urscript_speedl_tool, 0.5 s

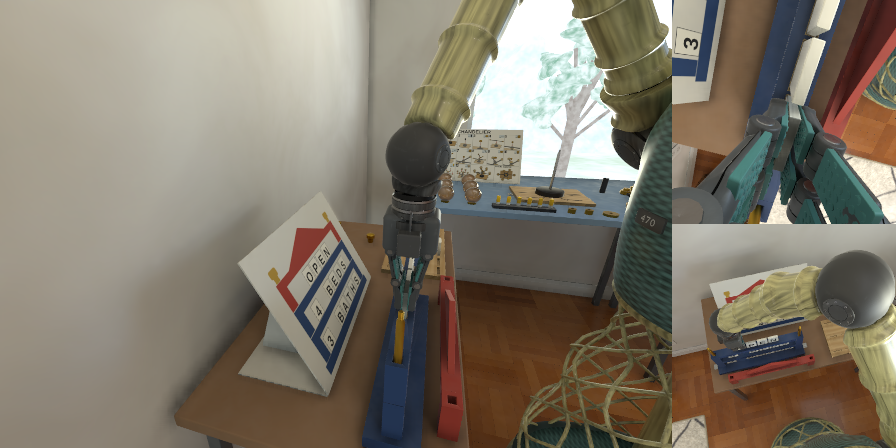R 111 317 448, 0 100 1, 96 0 -29, 7. Camera 515, -1 39 92, 100 2 0

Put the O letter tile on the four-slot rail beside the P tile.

speedl(in_tool([0.000, 0.001, 0.013, 0.00, 0.00, 0.00]), a=5)
rq_move(254)
